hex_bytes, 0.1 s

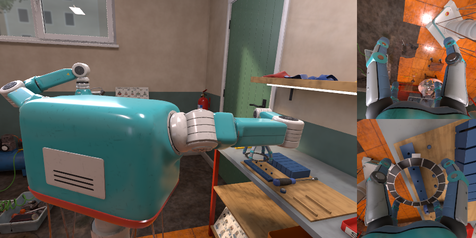R 407 406 885, 0 100 -1, 67 0 -74, 122, tips 0 -68 124, 67 0 123, 0 67 124, -67 0 123. L -465 221 940, 0 100 0, 95 0 -32, 126, tips 0 73 123, 73 0 123, 0 -73 123, -73 0 123. Base. Camera 482, 1 24 97, 100 -3 0

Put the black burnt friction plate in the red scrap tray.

7CE8D68078098157CE263800800800800800800800800800800800800800800800800800800000800800800800800800800800800800800800800800800
